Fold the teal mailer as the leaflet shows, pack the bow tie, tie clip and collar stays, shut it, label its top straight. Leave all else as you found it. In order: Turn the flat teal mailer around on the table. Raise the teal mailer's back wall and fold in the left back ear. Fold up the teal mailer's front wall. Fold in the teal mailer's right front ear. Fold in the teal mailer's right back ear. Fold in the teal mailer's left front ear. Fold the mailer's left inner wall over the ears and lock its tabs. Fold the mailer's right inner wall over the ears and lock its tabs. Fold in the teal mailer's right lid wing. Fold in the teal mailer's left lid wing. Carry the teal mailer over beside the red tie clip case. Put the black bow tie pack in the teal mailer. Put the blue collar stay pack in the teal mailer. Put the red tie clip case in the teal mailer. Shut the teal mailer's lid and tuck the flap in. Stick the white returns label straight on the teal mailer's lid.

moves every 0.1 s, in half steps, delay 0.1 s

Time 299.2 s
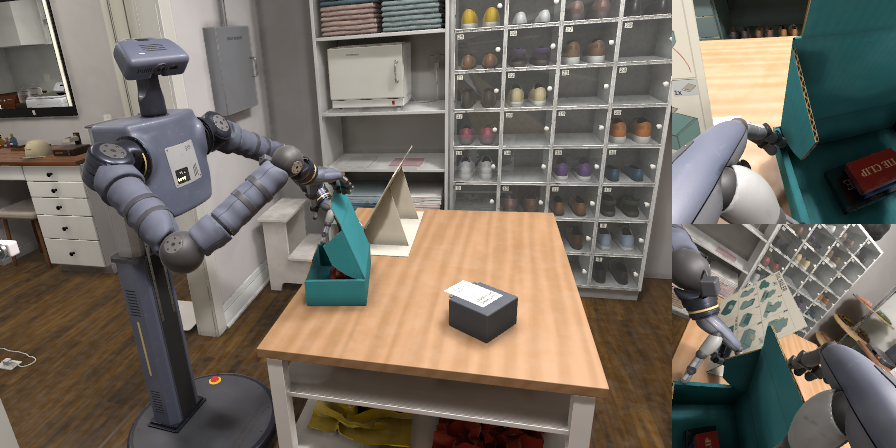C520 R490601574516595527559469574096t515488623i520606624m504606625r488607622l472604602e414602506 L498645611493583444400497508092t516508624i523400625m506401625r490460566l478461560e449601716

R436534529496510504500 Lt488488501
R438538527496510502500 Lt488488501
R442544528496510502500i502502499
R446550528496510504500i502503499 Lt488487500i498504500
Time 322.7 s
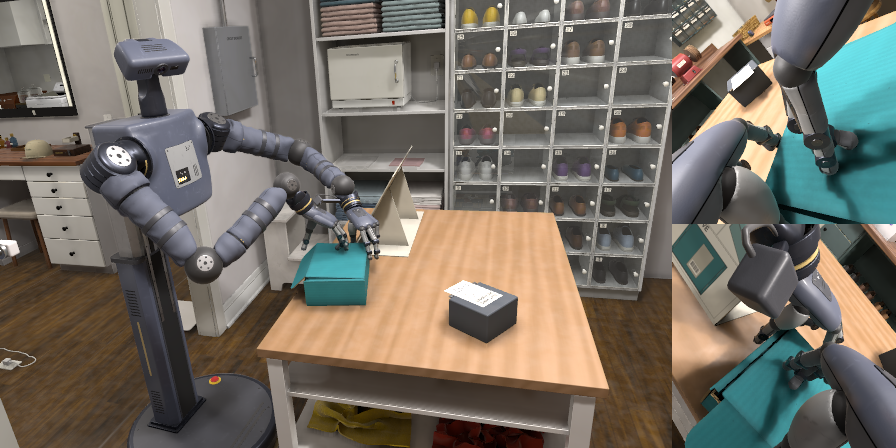C520 R486642596493600502598507516092t515487623i522604625m505585625r487607621l472604602e412626541 L514651600506598481452520585096t515512623i522404626m506394625r490460566l478461560e466594700

Rm498518501
Rm498523500
Rm498526499
Rm499527499 Li501504501
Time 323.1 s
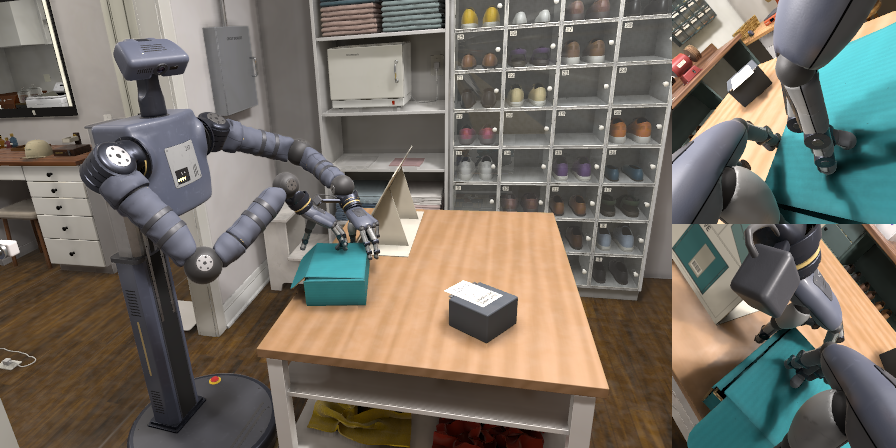C520 R485642596493600502598507516095t515487623i521606624m504589625r487607621l472604602e412626541 L514651600506598481452519585096t515512623i522403626m506394625r490460566l478461560e466594700

Rm499528497
Rm499526497
Rm500522496 Li501503501
Rm500512498
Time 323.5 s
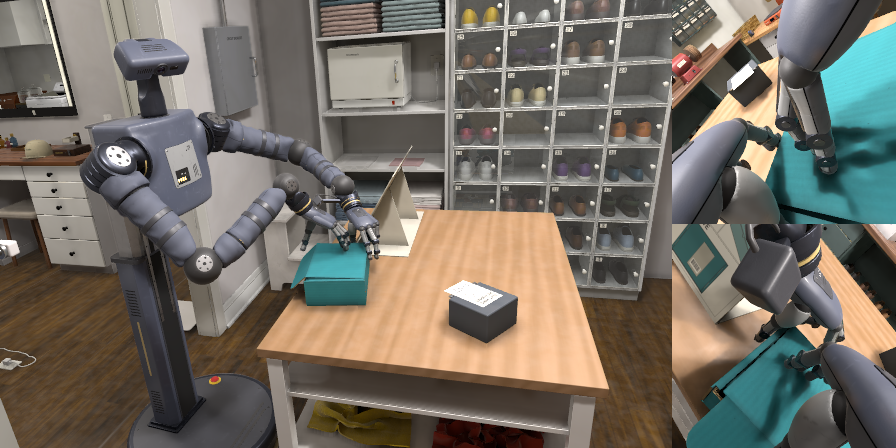C520 R485642596493600502599507516096t515487623i521606624m503618623r487607621l472604602e412627541 L514651600506598481452519585096t515512623i523403626m506394625r490460566l478461560e466594700

Rm500502500 Li501502500
Rm501496502r500499500 Li501502500
Rm501492503 Li501501500
Rm501489503
Rm501487504
Rm501485504
Rm501483504
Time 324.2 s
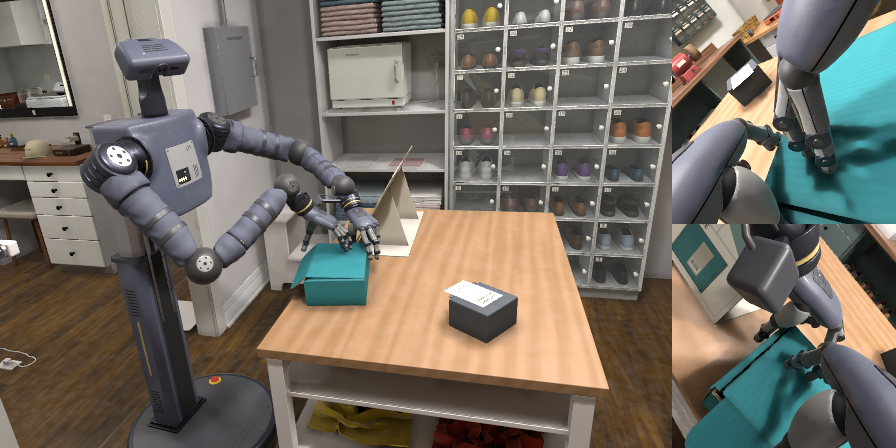C520 R486642596493600502598507516096t515487623i521605625m504620622r487607621l472604602e412627541 L515652600506598481452519585096t515512623i524401626m506394625r490460566l478461560e466594700

Rm501481504
Rm501480504 Li500503500
Ri500502499m501480504
Ri500503499m500480504
Rm500480504 Li500502501
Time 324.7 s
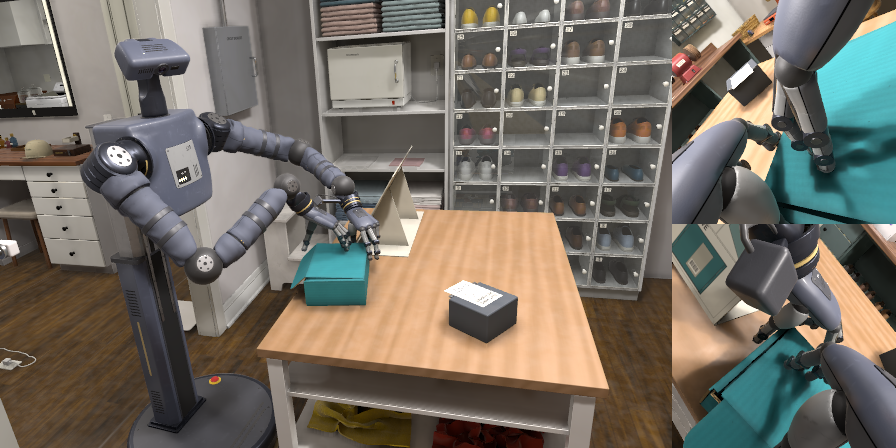C520 R486642596493600502599506516096t515487623i521604625m504612623r487607621l472604602e412627541 L514652600506598481452519586096t515512623i524403626m506394625r490460566l478461560e466594700

Rm500481504 Li500503501
Ri500501500m500482504 Li499504501
Ri500499500
hold
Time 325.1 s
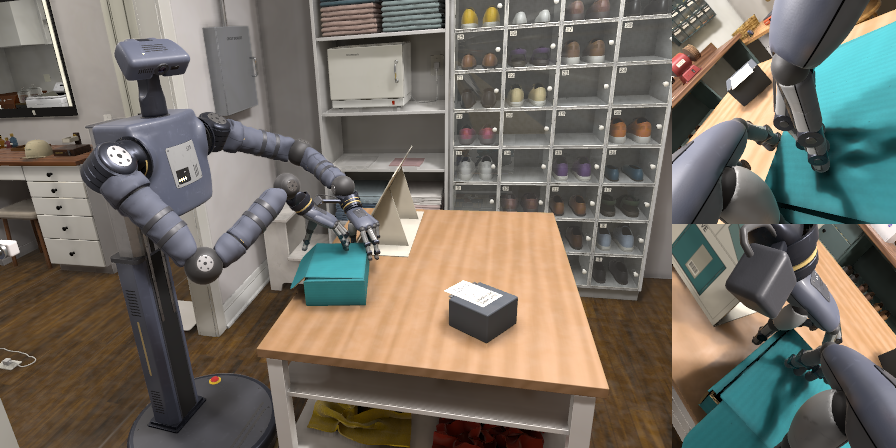C520 R486642596494600502599506516096t515487623i521607624m504605625r487607621l472604602e412626541 L514652600506598481452519586096t515512623i523403626m506394625r490460566l478461560e466594700

hold
Li500503501
Rm500488502 Li500504501
Rm500489502
hold
Rm499490502 Li501503501
hold
Rm499491502
hold
Rm500492501 Li500503500
Li500502500
Rm500493501
Rm500493502 Li501500500
hold
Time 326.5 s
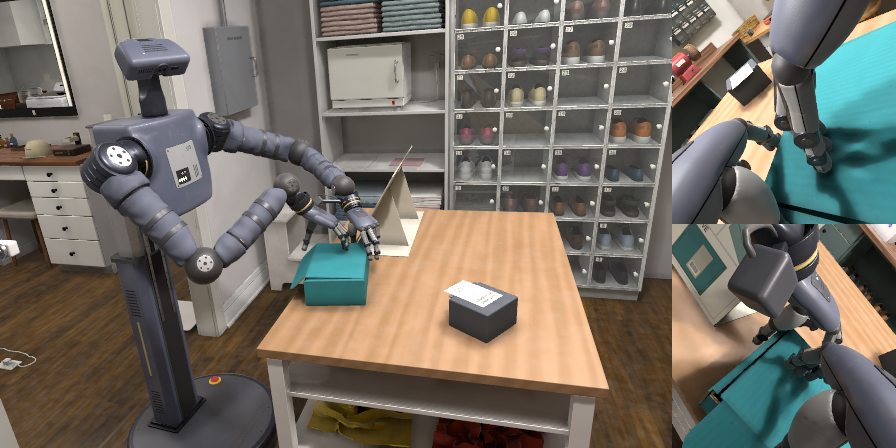C520 R486642596494600502599506516096t515487623i521606624m504605625r487607621l472604602e412626541 L514652600506598481452519586096t515512623i523403626m506394625r490460566l478461560e466594700

Rm500493502
Rm500494502
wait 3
Rm499495503 Li500502500
hold
Li500502501
Li500502501
Rm500496502 Li500503501
hold
Rm500496501
hold
Rm500497501 Li501502500
hold
Li501501500
hold
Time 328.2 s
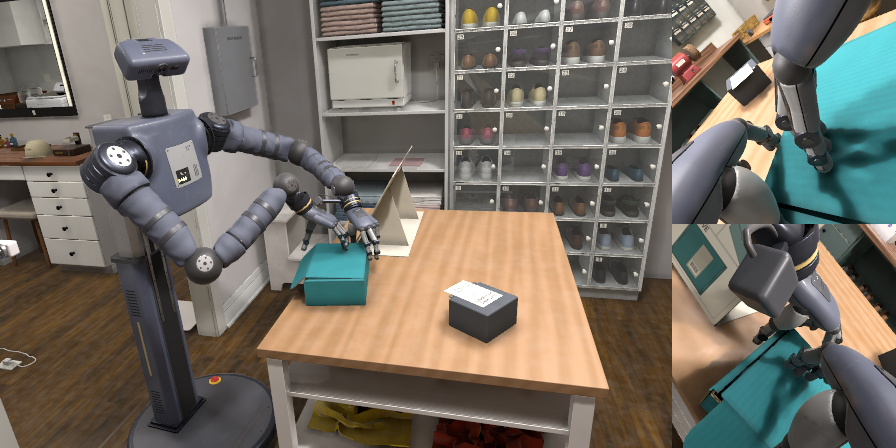C520 R486642596494600502599506516096t515487623i521606624m504606625r487607621l472604602e412627541 L514652600506598481452519586096t515512623i523403626m506394625r490460566l478461560e466594700

hold
Rm499498501 Li501502501
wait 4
Rm500498502
hold
Li501502500
hold
hold
Li501500500
Rm500499502
hold
Li500501500
hold
R494514498498502506500
R488504499498502502500 Li501502500
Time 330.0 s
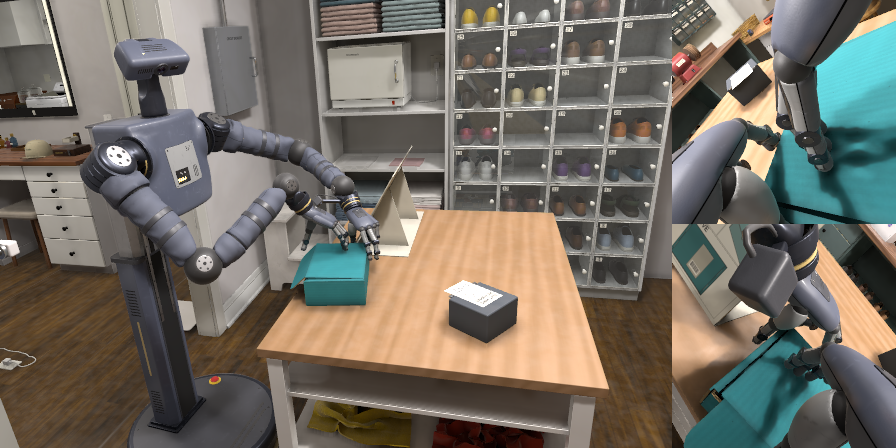C520 R486642596494600502599506516096t515487623i521606624m504606626r487607621l472604602e412627541 L514652600506598482452519586096t515512623i523403626m506394625r490460566l478461560e466594700

R482492501498500496500m499498501 Li501502501
R474476504499500490500
R462472505497500482500 Li500502501
R451480506498500478500m500498499
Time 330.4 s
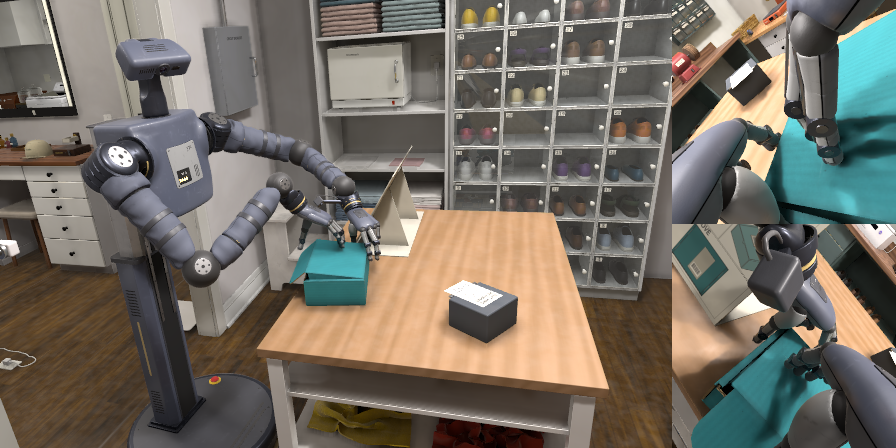C520 R482639596499600500599501515096t515487623i521606624m504607627r487607621l472604602e410628540 L515652600506598481452519586096t515512623i524403627m506394625r490460566l478461560e466594700

R454496504498500474500
R462508503496500472500 Li500501500
R476518502496500476500
R490522503498498480500i500499501
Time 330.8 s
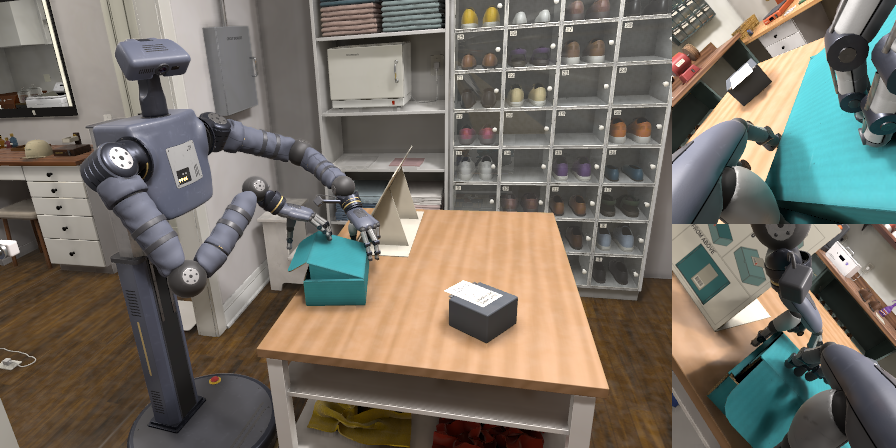C520 R474637597519598498597481515096t515487623i521606624m503606626r487607621l472604602e401633535 L515652600506598481452519586096t515512623i523404627m506394625r490460566l478461560e466594700

R498518502499498488500i500498501 Li499500500
Rm501499500
Rm501500499
R500502500500500500500m500501500 Li501500500
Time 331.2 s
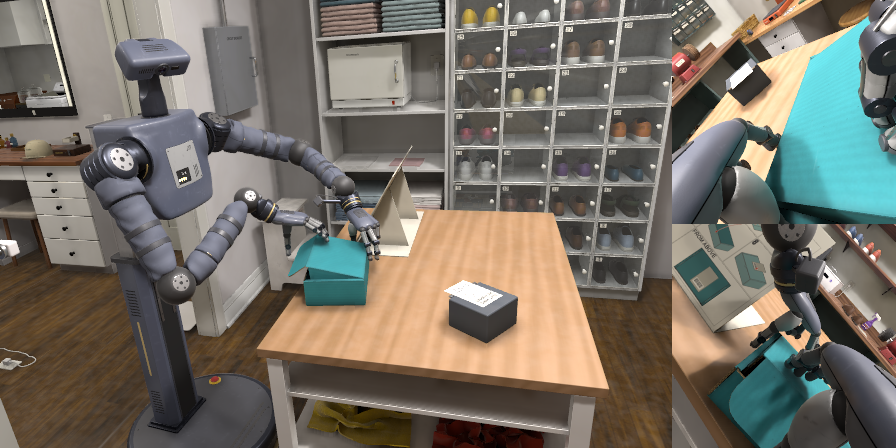C520 R473641597529596497595472516096t515487623i521606624m504605625r487607621l472604602e395635533 L515652600506598482452519586096t515512623i522404626m506394625r490460566l478461560e466594700

Rm500501500
hold
hold
Ri500499500
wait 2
Li500499500
Ri500497501
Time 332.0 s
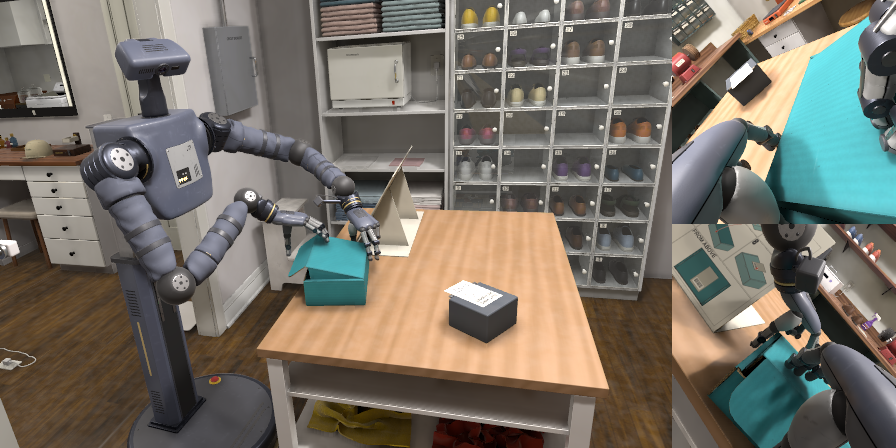C520 R473641597529596497595472516096t515487623i521606624m504606625r487607621l472604602e395635533 L515652600506598482452519586096t515512623i523402626m506394625r490460566l478461560e466594700

Ri500495501
Ri500494502
Ri500493502 Li500501500
Ri500491503 Li500495499
Ri501493502 Li501493498
Li501493498
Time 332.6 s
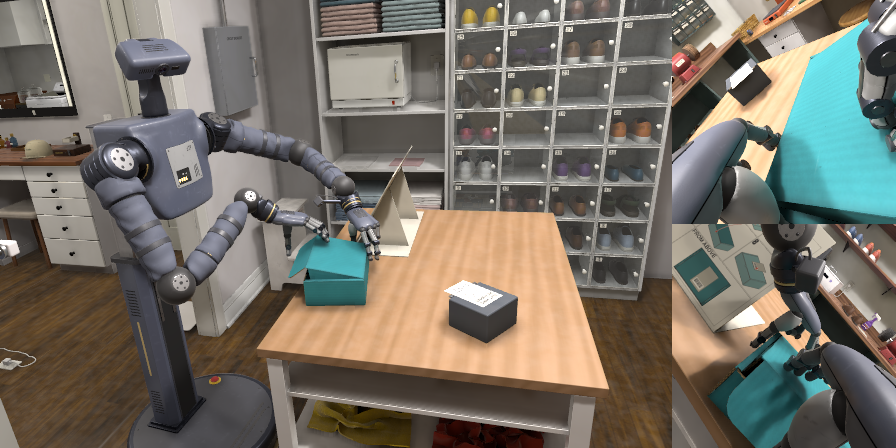C520 R473641597529596497595472516096t515487623i521601625m504606625r487607621l472604602e395635533 L515652600506598482452519586096t515512623i523401626m506394625r490460566l478461560e466594700

Li500497499
hold
Ri500498500
hold
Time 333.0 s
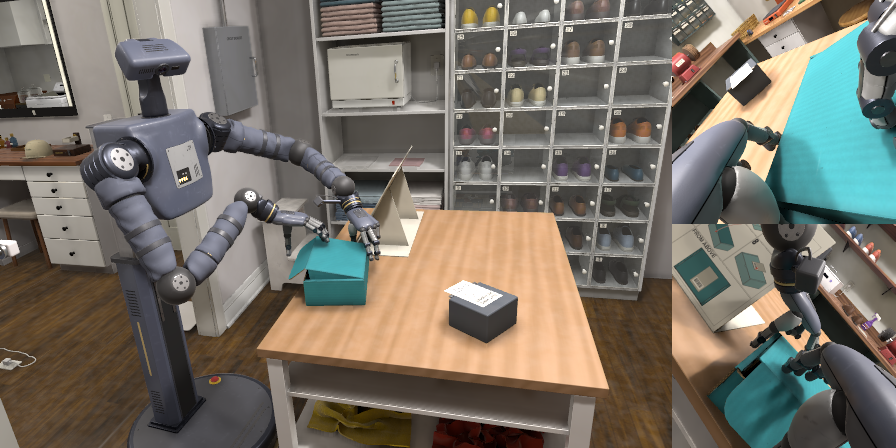C520 R473641597529596497595472516096t515487623i521599626m504606625r487607621l472604602e395635533 L515652600506598482452519586096t515512623i524396625m506394625r490460566l478461560e466594700

Ri499497500
Ri499495501
hold
Ri499495502
hold
Ri500497501
Ri500499499
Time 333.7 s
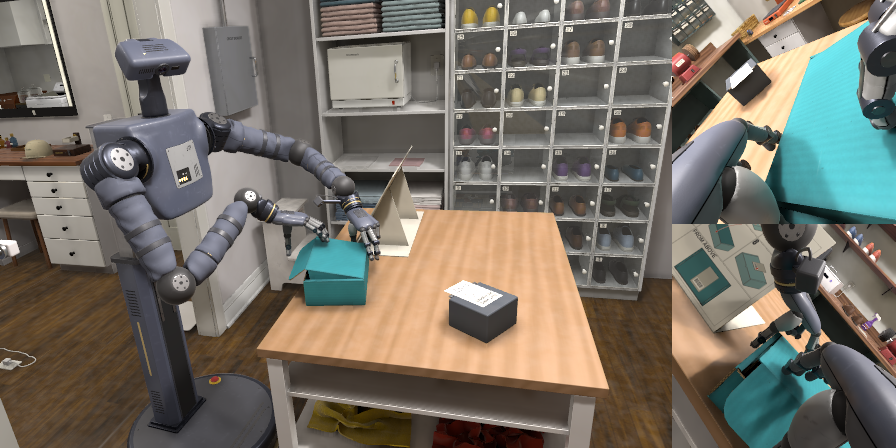C520 R473641597529596497595472516096t515487623i520597627m504606625r487607621l472604602e395635533 L515652600506598482452519586096t515512623i523394624m506394625r490460566l478461560e466594700

Ri500502499
Ri500505498
Ri500507498
Ri501509497
Ri501510497
